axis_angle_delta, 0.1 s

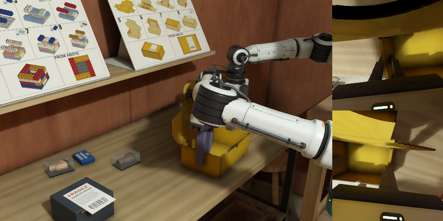R 532 -71 87, 1 1 -100, 11 -99 0, 0. L 505 137 43, -1 9 -100, 12 -99 -9, 26. Base. Camera -82 975 618, 62 -69 -37, -74 -67 1

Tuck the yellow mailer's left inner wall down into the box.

right position: 0.0 0.0 -1.0; rotation: -0.20 0.97 0.09 0.5
left position: 0.0 0.6 -0.6; rotation: -1.00 -0.06 0.00 4.7; gripper: 1.8
base: 0.0 0.0 0.0
